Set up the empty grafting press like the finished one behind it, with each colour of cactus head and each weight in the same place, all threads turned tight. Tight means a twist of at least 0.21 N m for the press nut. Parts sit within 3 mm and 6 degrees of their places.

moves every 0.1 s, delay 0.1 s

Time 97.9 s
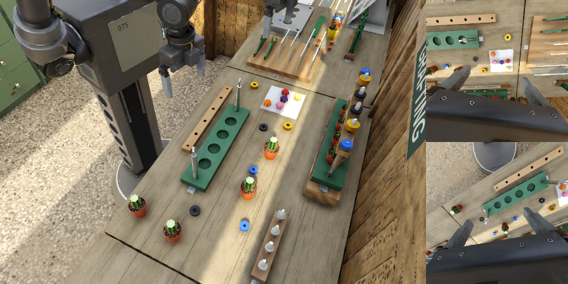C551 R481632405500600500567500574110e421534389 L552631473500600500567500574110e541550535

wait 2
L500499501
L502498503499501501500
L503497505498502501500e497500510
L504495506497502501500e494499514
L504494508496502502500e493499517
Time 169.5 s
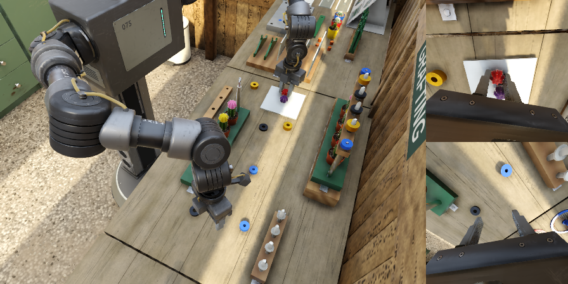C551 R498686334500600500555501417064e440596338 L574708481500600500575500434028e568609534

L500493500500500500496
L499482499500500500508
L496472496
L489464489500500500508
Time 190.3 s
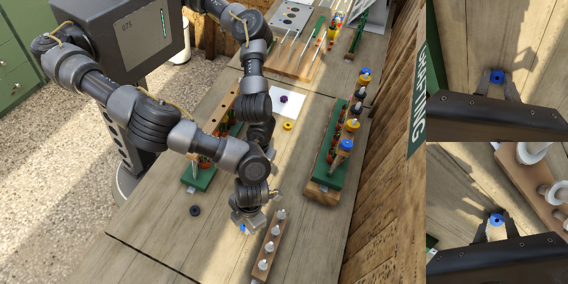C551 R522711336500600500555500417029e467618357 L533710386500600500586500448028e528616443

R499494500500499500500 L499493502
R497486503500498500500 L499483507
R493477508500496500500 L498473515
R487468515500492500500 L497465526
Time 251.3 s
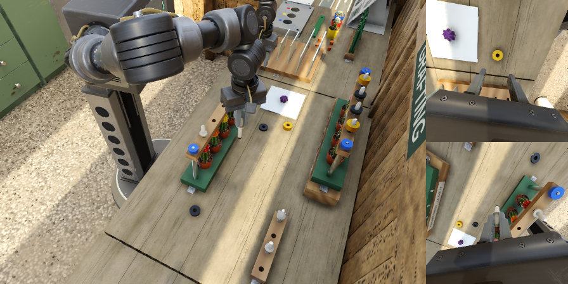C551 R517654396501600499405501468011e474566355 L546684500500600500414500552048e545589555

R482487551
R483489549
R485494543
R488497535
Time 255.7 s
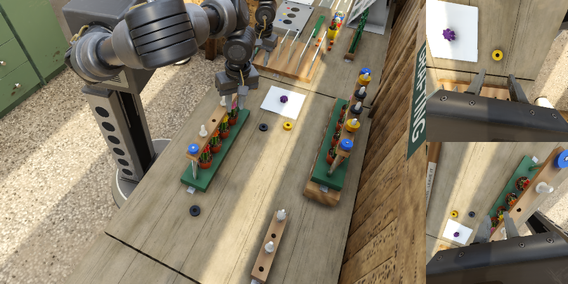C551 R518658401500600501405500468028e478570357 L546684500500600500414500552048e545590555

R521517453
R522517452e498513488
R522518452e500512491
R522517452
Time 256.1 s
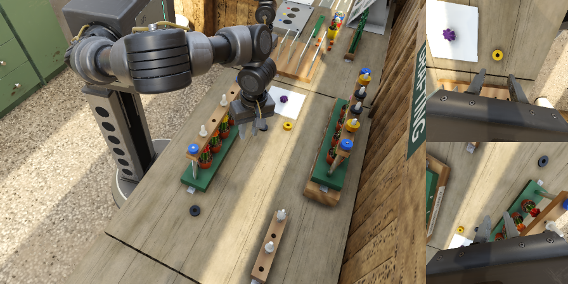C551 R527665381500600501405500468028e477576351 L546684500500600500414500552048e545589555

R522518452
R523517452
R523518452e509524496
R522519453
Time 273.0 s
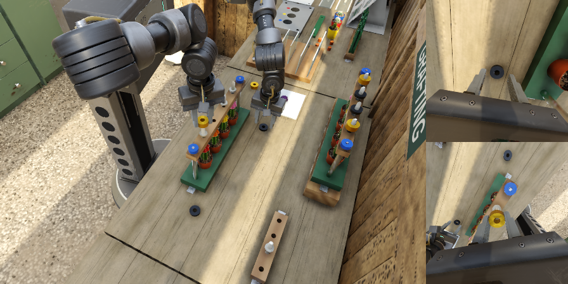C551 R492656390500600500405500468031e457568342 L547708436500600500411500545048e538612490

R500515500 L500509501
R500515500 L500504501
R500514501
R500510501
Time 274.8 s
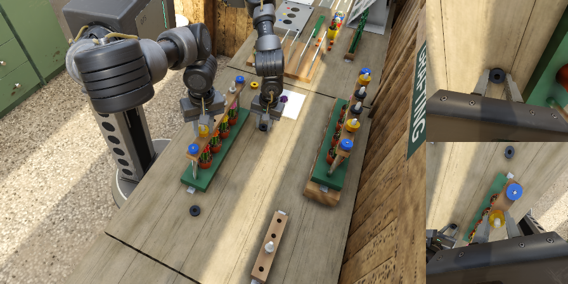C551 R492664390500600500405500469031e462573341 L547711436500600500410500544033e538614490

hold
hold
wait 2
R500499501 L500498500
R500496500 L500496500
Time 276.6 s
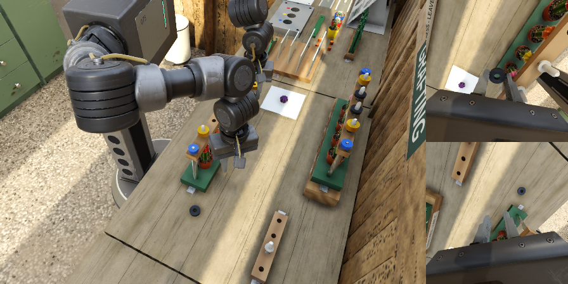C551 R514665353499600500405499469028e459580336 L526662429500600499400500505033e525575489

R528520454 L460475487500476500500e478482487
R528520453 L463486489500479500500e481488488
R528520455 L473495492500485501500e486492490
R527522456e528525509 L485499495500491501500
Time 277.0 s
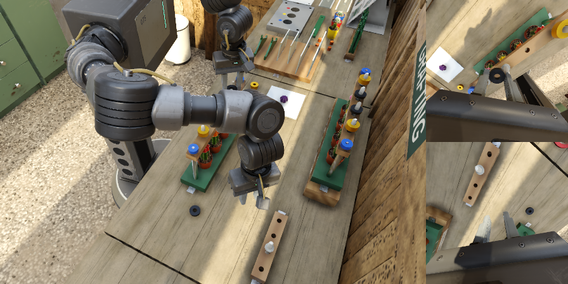C551 R525673334499600500405499469028e468587338 L510653423500600500403500474033e517568484

R524521460 L494500498500495500500
R520519468
R515513477e522524511 L500500500500500500500
R508508488e514517507
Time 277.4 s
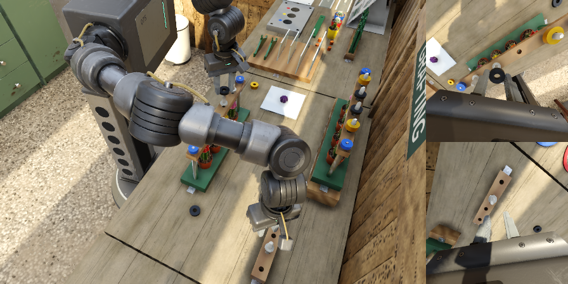C551 R535682319499600500405499469028e480597343 L508653422500600500405500468033e516568483

R503504495
hold
hold
hold
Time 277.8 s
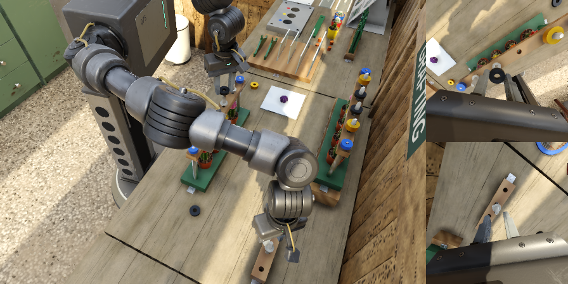C551 R536683317500600500405500469028e481599344 L508653422500600500405500468033e516568483

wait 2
R500501500 L500502501
R500504500 L501504502
R501512499500499500500 L501508501
R501519499 L501512500
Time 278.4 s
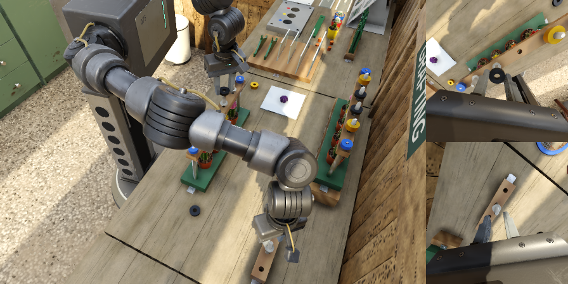C551 R536684316500600499405500469028e482601344 L508654423500600500405500468033e517570483

R501522499 L500515500
R500521499e502517499 L500515500
R500514500e502514500 L499515500
R499508500 L499514501
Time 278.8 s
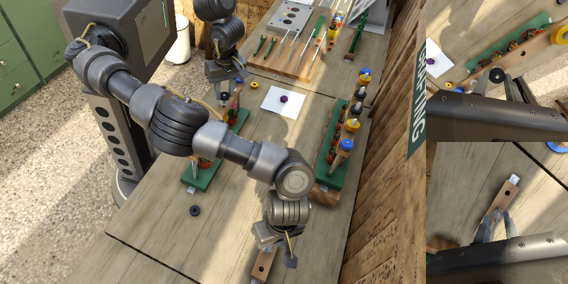C551 R536693316500600500405499468028e483607344 L508660423500600500405500468033e519574482

L500511501
L500507501
hold
hold
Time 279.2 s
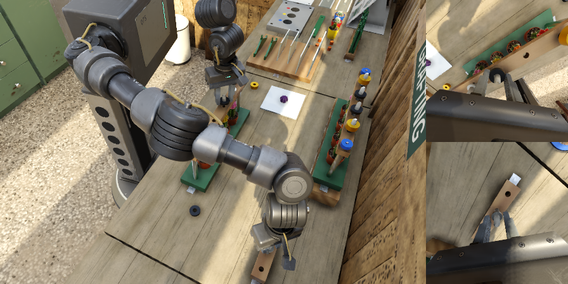C551 R536694316500600500405500468028e483608344 L508665423500600500405500468033e520576481

R500499500500500500472
hold
hold
R500500501
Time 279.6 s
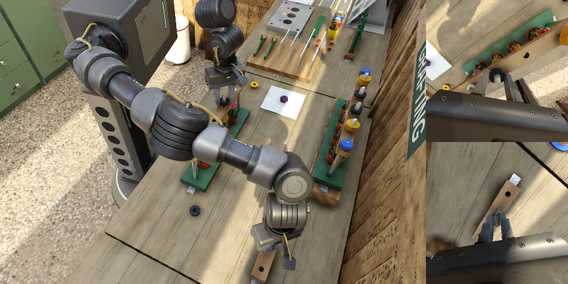C551 R536694316500600500405500468011e483608344 L508665423500600500405500468033e520576481

hold
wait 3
L500500500500500500513
hold
hold
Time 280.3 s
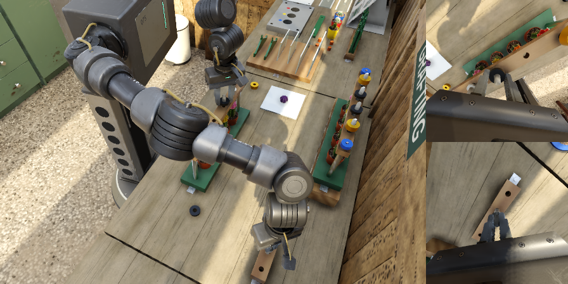C551 R536694316500600500405500468011e483608344 L508665423500600500405500468038e520576481

hold
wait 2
R500499500 L500499500
R500497500 L500496500
R500489500 L500488501
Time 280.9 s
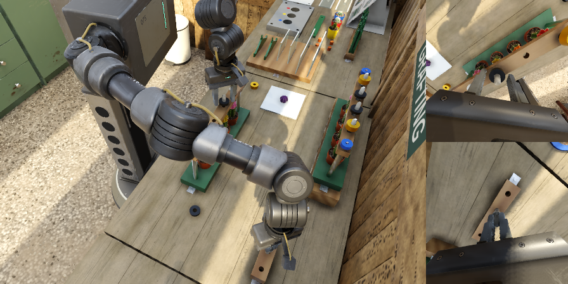C551 R536694316500600500405500468011e483608344 L508664422500600500405500468046e519575481

R500478501 L501477503
R498467505 L505471512
R496459510 L511471524
R492459520 L517481536
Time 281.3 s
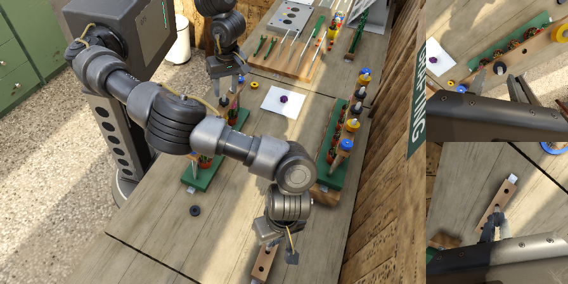C551 R536682317500600500405500468011e480599343 L510654427500600500405500468046e520569488

R488465533 L522494545
R484474542e472473488 L525505550500500500503
R482480546501500500500e474473491 L526511551
R480483549e478477494 L525515550
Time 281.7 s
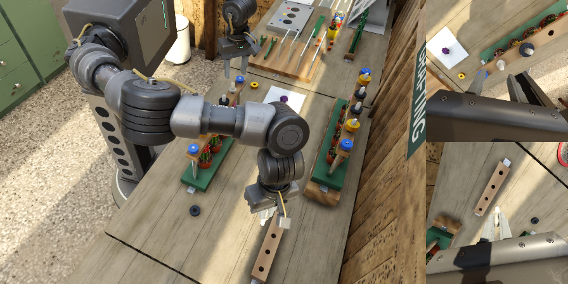C551 R530670333501600499405500468011e469588339 L520654447500600499405500468049e530568507

R479485550e483480498 L523519548
R480485550e487480501 L522524546e518512540
R480485550e491482503 L522530542
R480485550e493480506 L520536538
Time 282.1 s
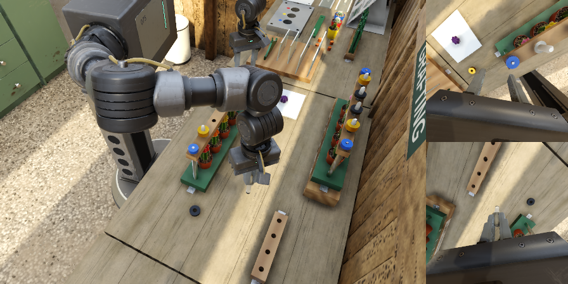C551 R521663354501600499405501468011e463579338 L530664466500600499405500468049e539573524

R480485550e496478510 L518541536
R480485550e499480511 L516543533
R480485551e502483512 L516544532
R480485550 L516545532
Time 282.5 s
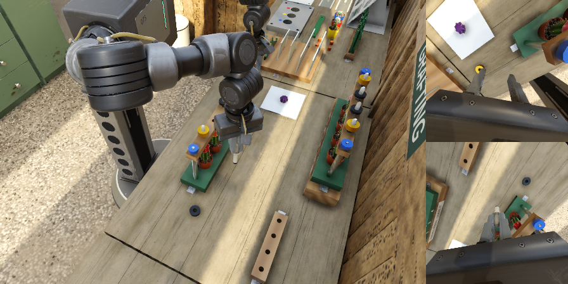C551 R513657374501600499405501468011e462571343 L537682481500600500405500468049e545586535

R481485549 L515544531
R481486550 L514540528
R481488550 L512533524
R482491544 L508523517
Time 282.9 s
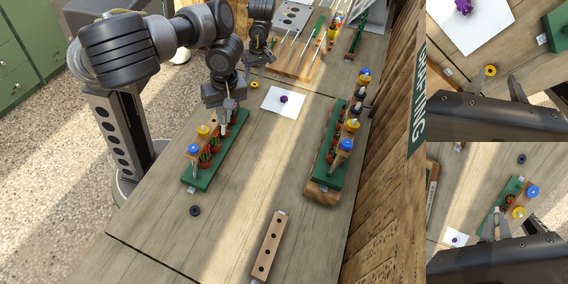C551 R505651394501600499405501468011e465565349 L543699492500600500405500468049e549599545

R485495537e510488519 L504513509
R489499526 L502505503
R494501515501500501500
R497501507
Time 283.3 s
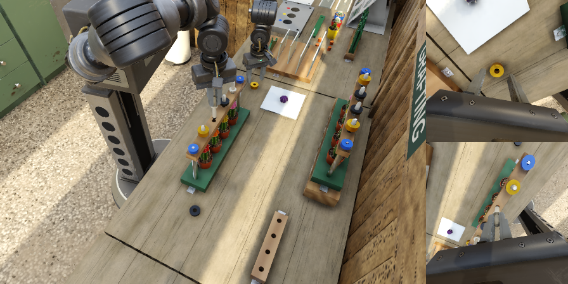C551 R500649406501600500405501468011e468561355 L544702495500600500405500468049e549601547

hold
hold
R500500500
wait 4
R501501499 L500503500
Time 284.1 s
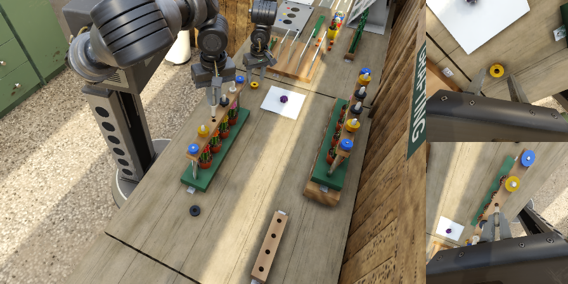C551 R500650406500600500405500468011e469561355 L544702495500600500405500468049e549601547

R502504499 L500507500
R502508499 L500515500
R501511500 L500520500
R500513500 L500517501e502511497
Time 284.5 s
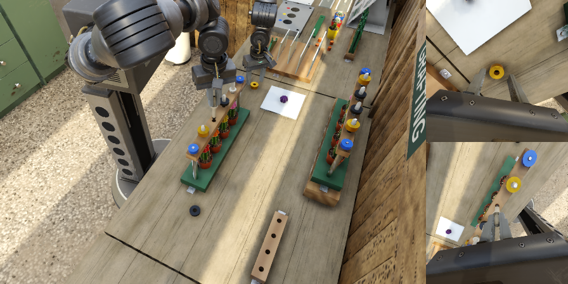C551 R500652406500600500405500468011e470563355 L544707495500600500405500468049e550606546

R499515500 L500510501e501505498
R499516500 L500504500e500501498
R500516500
R500515500 L500500500
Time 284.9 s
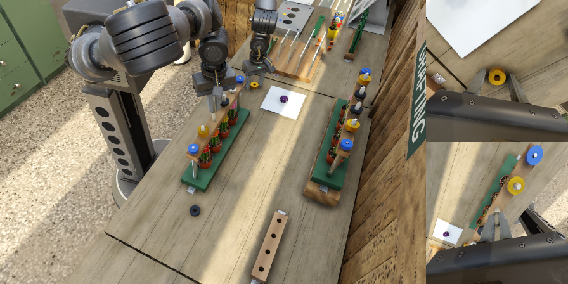C551 R500658406500600500405500468011e474567355 L544711495500600500405500468049e550607545

R500514500
R500510500
R500506500
hold
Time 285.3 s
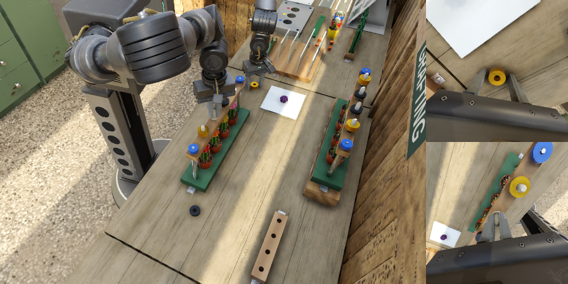C551 R500663406500600500405500468011e476570354 L544711495500600500405500468049e550607545

hold
L500500500500500501460
L500500500500500501460
L500500500500500500460
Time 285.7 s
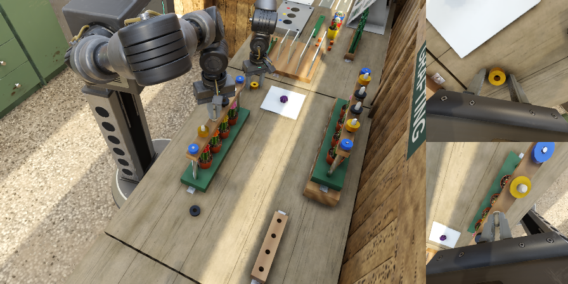C551 R500664406500600500405500468011e476570354 L544711495499600500405499468049e550607546

L500500500500500499460
L500500500500500500490
L500500500500500500490
L500500500500500500490
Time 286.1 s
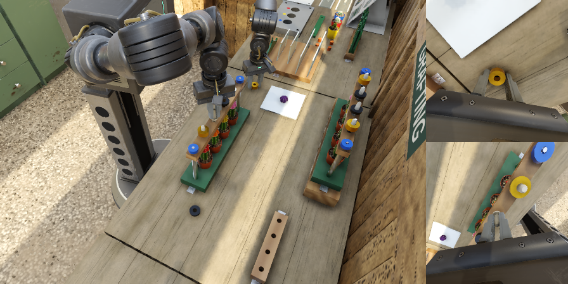C551 R500664406500600500405500468011e476570354 L544711495500600500405500468033e550607546

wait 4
R500500500500500500518
hold
hold
hold
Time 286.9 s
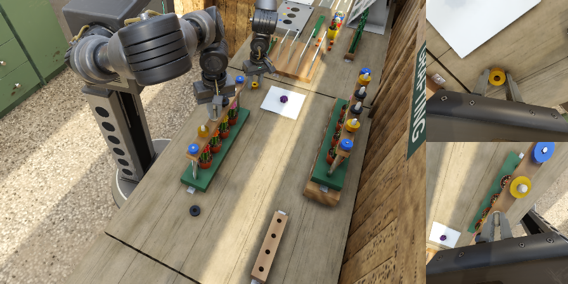C551 R500664406500600500405500468027e476570354 L544711495500600500405500468033e550607546

hold
hold
R500498500 L500498500
R500496500 L500496500
R499489499 L498488497
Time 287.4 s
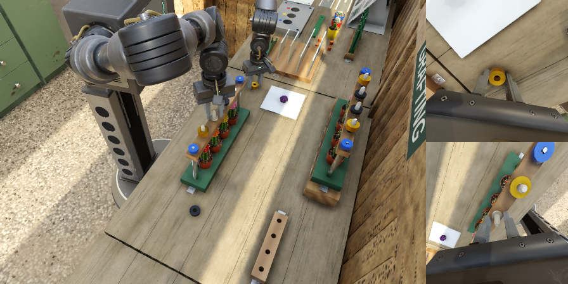C551 R501663406500600500405500468029e476570354 L544710495500600500405500468033e550607546

R499478498e487484501 L496477492
R497471491 L492465485
R493472478 L487458477
R488482464500500500519 L485454471
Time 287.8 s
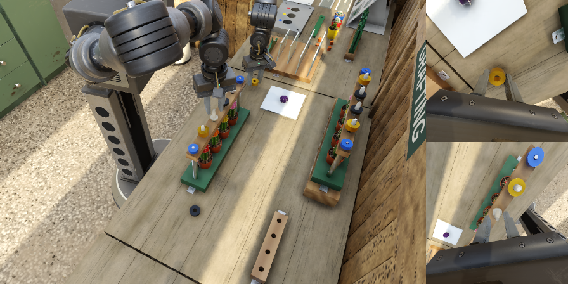C551 R500654404500600500405500468029e467564352 L542700491500600500405500468033e549597542

R486497453 L484453468
R485510448e464517467 L484453467
R485517449e466521469 L484454468e486464474
R486522452e469526471 L483454468e484464473
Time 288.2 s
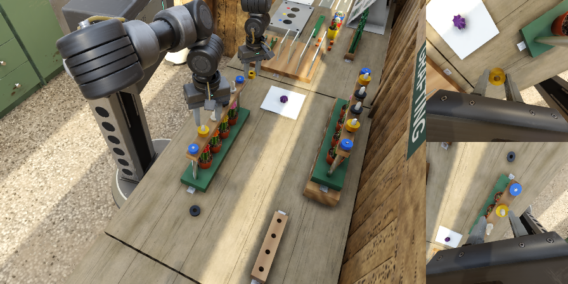C551 R494654384500600500405500468048e452570338 L535680478500600500405500468033e544583531

R487528455e474530474 L483455467
R488536459e478532477 L482459463
R490542464 L480464459
R492546470 L478471456
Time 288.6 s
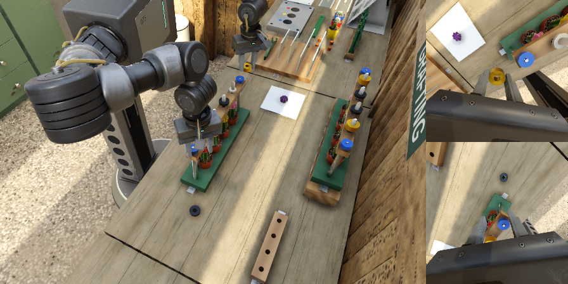C551 R489667366500600500405500468048e443584328 L528662463500600500405500468033e536571519

R492549474 L477476454
R493550477 L478482457
R494551480e497529492 L481489463
R496547485e498528493 L486496473
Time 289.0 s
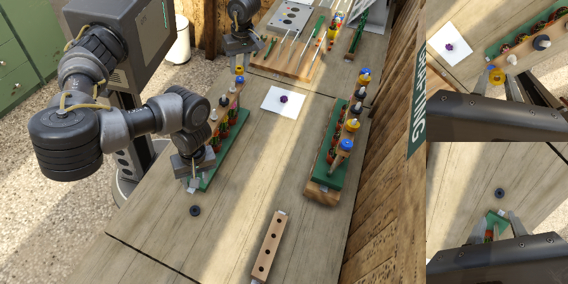C551 R486688355500600500405500468048e440597323 L519653444500600500405500468033e528567502

R497540489e497529494 L493499485
R498528492 L497500495
R499515496 L499500499
R500506499
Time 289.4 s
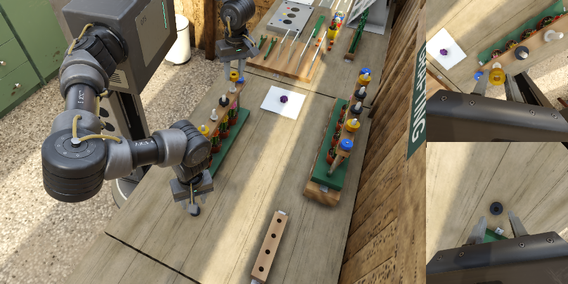C551 R485703350500600500405500468048e439606321 L516653438500600500405500468033e526567498

hold
hold
hold
hold
hold
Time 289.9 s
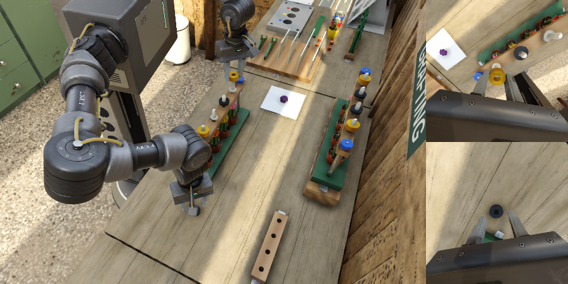C551 R484704350500600500405500468048e439607321 L516653438500600500405500468033e526567498

hold
R500502500 L501501501
R501506500e499507498 L501504502
R501513499e500513498 L501508501
R501518498500501500500 L500512501
R501515499 L500515500
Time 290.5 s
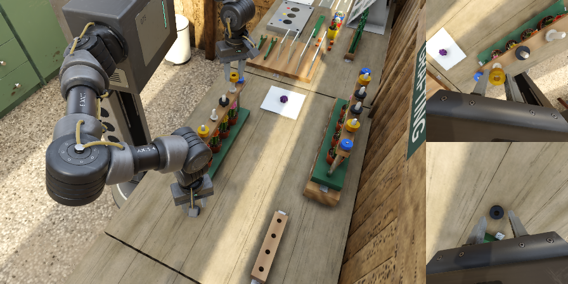C551 R485707350500600500405500468048e440611321 L516655439500600500405500468033e527569498

R501509500 L500515500
L500515501
L499515501
L500511500
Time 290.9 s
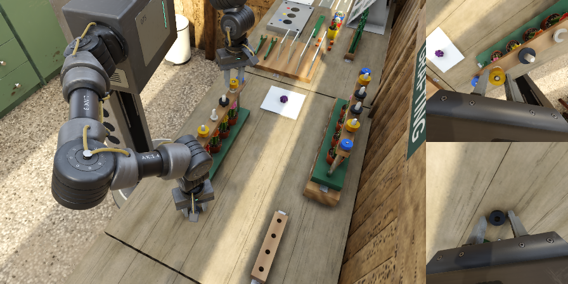C551 R485711349500600500405500469048e441612321 L516662439500600500405500468033e529573497

R500500500 L500506500
L500502500
hold
hold
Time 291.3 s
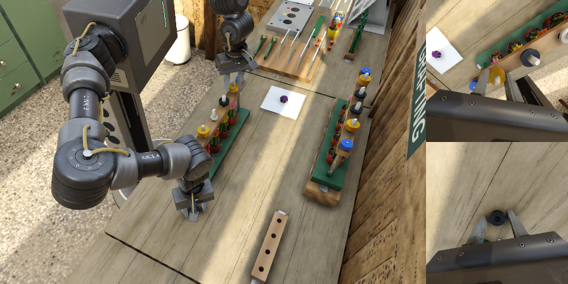C551 R485711349500600500405500469048e441612321 L516664439500600500405500468033e530575496

R500500501500500500460
R500500500500500500460
R500500500500500500460
R500500500500500500469
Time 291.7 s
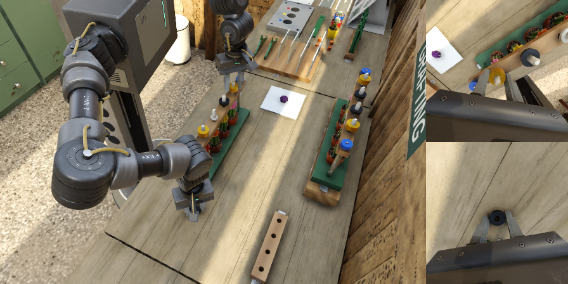C551 R485711349500600500405500469031e441612321 L516664439500600500405500468033e530575496

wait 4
L500500500500500500513
hold
hold
hold
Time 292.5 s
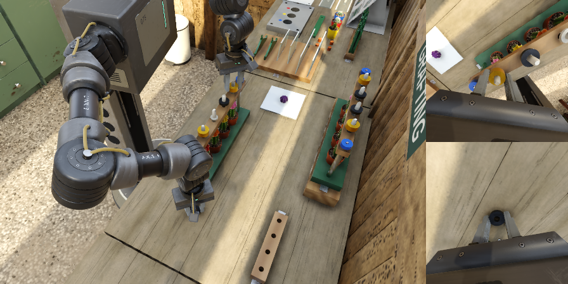C551 R485711349500600500405500469031e441612321 L516664439500600500405500468041e530575496

hold
hold
R500498500 L500498501
R500496500 L500496501
R501487502 L501488500
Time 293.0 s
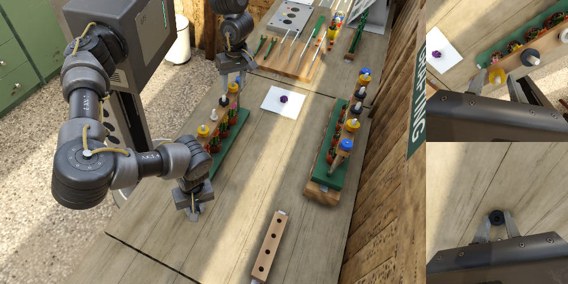C551 R485710349500600500405500469031e440612321 L516664439500600500405500468046e530574496

R504475505 L502477499
R508463510 L510470497
R512454516 L523470494
R516450521 L537479491e490489498
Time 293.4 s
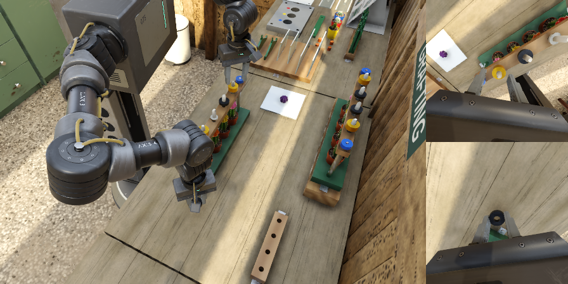C551 R488696353501600500405501469031e442605322 L521653437500600500405500468046e527568498

R520450524e521462513 L548493487
R521452527e525456518 L554503485
R521453530e525457521 L554506485
R519455534e522455524 L549506486
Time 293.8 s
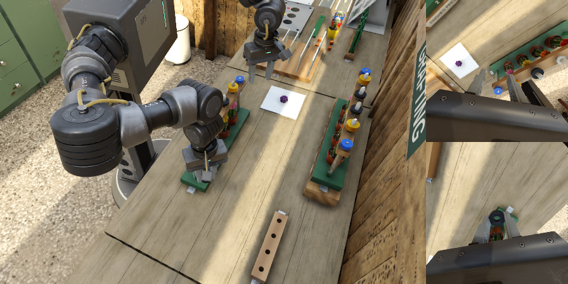C551 R497676364500600500405500469031e451589329 L542652432499600500405499468046e524570492

R515457536e520458526 L539506488
R512459540e519463527 L528505492
R509463545e519469527 L517503495
R505470549e520473528 L508502498
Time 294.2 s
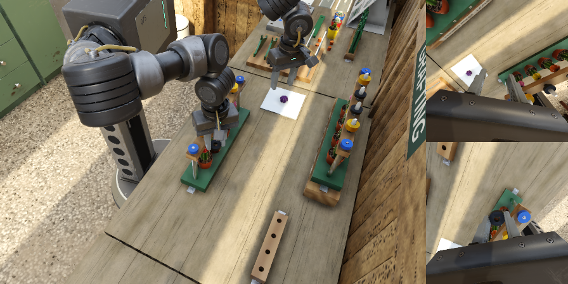C551 R502659381500600500405500469031e459573340 L555653428499600500405499468046e521576483

R500479553e522477529
R496488551
R494495545
R495499532
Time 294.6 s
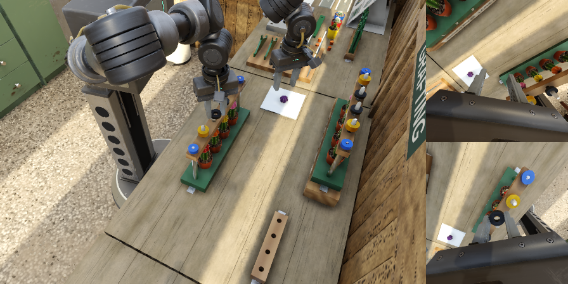C551 R501653402500600499405500469031e468565352 L555654428500600500405500468046e521576483

R497501518
R499501507
hold
hold
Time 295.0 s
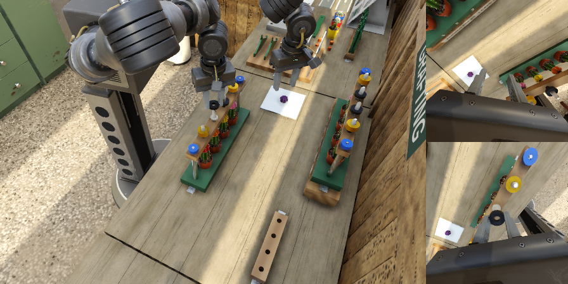C551 R500653406500600500405500469031e471564355 L555654428500600500405500468046e521576483

hold
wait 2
R500502500
R501504500
R501508500
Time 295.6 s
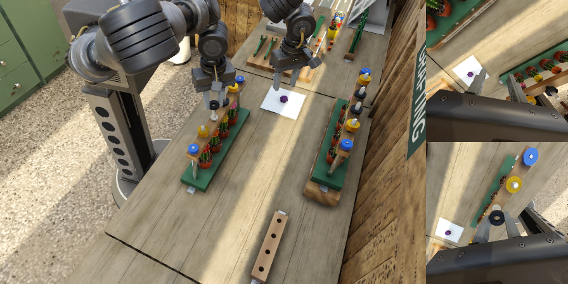C551 R500654406500600500405500469031e471565355 L555654428500600500405500468046e521576483

R500512500
R500515500
R500515500
R500515500
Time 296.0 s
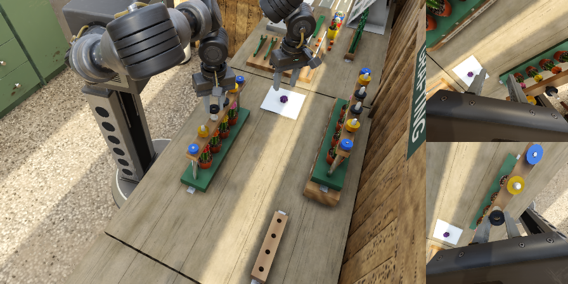C551 R500659406500600500405500469031e474568354 L555654428500600500405500468046e521576483

R500514500e507507501
R500511500e505504501
R500506500
R499503500
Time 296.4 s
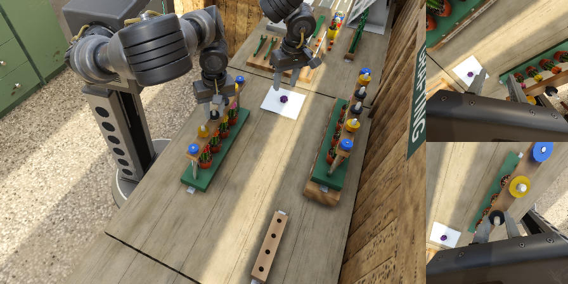C551 R500664406500600500405500469031e477571354 L555654428500600500405500468046e521576483

hold
hold
hold
R500500500500499501515
